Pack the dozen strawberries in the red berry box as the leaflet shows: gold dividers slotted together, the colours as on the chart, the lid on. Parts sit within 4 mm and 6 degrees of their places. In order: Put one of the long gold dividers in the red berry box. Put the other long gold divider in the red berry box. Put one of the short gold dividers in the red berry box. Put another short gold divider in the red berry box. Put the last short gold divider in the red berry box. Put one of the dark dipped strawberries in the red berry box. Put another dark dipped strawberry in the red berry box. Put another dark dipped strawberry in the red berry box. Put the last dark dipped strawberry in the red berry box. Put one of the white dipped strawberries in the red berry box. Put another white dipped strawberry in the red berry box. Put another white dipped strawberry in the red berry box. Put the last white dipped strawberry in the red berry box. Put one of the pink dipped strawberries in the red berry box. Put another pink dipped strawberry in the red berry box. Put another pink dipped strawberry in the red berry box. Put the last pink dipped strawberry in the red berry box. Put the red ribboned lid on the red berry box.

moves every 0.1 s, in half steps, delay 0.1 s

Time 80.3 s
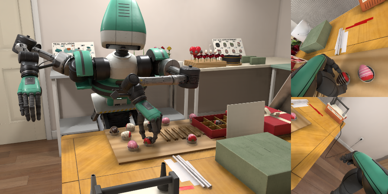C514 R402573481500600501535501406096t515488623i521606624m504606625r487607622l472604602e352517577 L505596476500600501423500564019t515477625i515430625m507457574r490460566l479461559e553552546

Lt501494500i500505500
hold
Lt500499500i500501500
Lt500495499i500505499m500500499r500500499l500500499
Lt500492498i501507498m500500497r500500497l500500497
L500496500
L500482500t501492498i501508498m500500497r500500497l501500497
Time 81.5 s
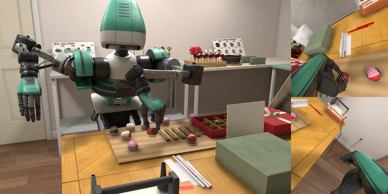C514 R402573481500600501535501406096t515488623i521606624m504606625r487607622l472604602e352516577 L512585480500600500430500571013t515473624i515432625m507456567r491460560l479460554e565547553

L617496574500544500500e627504622
L617500574500546502500e612512639
L615498575500546500500m500499499r500498499e595508653
L615500575500546500500e574504658
L617500574502544500500e554500662
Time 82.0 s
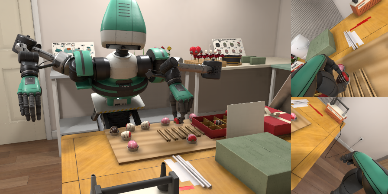C514 R402573481500600501535501406096t515488623i521606624m504606625r487607622l472604602e352517577 L541584499500600499463501593013t515473624i515432625m507456564r490458558l478459553e592549588

L619498572502544500500
L617498572500546500500
L617500574500546500500
L619498574500544500500
L619498574502544500500
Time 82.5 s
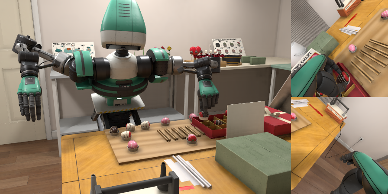C514 R402573481500600501535501406096t515488623i521606624m504606625r487607622l472604602e352517577 L570584517500600500502500600014t515473624i515432625m507455564r490458557l478459552e595547625

L617500572502546500500
L612500571502544500500
L598504562500538500500
L578508550500532500500
L551516532502522500500
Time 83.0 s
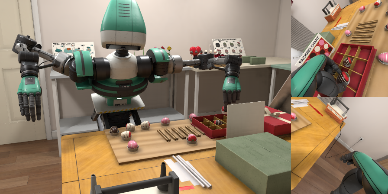C514 R402573481500600501535501406096t515488623i521606624m504606625r487607622l472604602e352517577 L597584534499600500537501593014t515473624i515432625m507455564r490458557l478459552e591545637

L528518518502512500500
L509512507
hold
hold
L500512500
